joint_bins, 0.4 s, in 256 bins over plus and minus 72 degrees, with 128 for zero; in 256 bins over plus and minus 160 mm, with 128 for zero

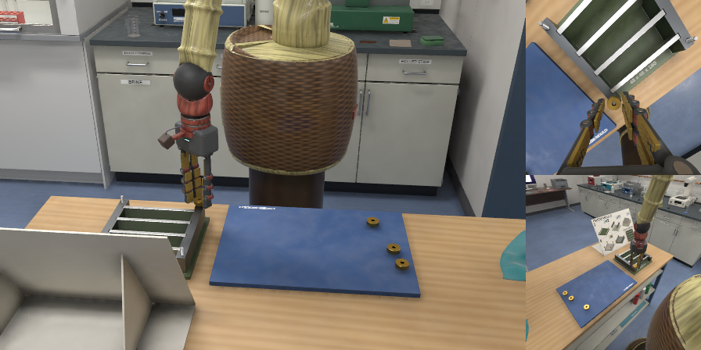R joints 101 31 38 92 0 19 -166, -73 -505 79, 0 0 -100, -90 44 0, 35. Torso joints 421. Base. Camera 407 -1542 749, -27 84 -48, 95 30 0

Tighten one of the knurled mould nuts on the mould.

128 128 128 127 129 128 188 0 128 128 128 128
